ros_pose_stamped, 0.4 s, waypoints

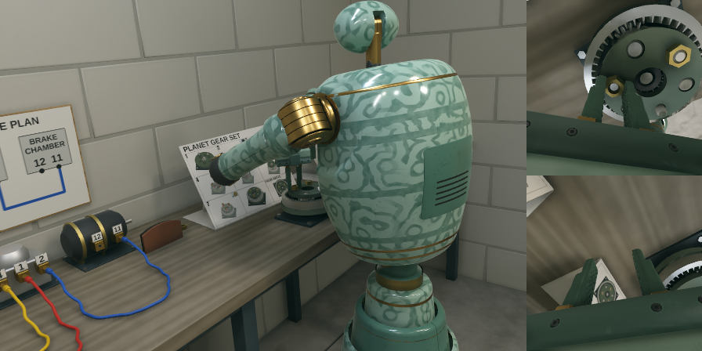R 513 -164 146, 0 -1 -100, -100 7 0, 46. L 393 42 114, 1 -1 -100, -44 -90 0, 22. Base. Camera -717 870 557, 81 -52 -28, -56 -83 -9
right_pose: {position: {x: 0.5132, y: -0.1644, z: 0.1459}, orientation: {x: 0.682, y: -0.732, z: 0.001, w: 0.004}}
right_gripper: {position: 0.0455}
left_pose: {position: {x: 0.3931, y: 0.0422, z: 0.1139}, orientation: {x: 0.974, y: -0.225, z: 0.007, w: 0.002}}
left_gripper: {position: 0.0215}
base: {forward: 0.0000, left: 0.0000, turn_left: 0.000}

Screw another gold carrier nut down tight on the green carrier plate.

right_pose: {position: {x: 0.5132, y: -0.1642, z: 0.1462}, orientation: {x: 0.682, y: -0.732, z: 0.001, w: 0.004}}
left_pose: {position: {x: 0.3933, y: 0.0433, z: 0.1133}, orientation: {x: 0.800, y: -0.600, z: 0.005, w: -0.002}}
left_gripper: {position: 0.0000}
base: {forward: 0.0001, left: 0.0000, turn_left: 0.000}
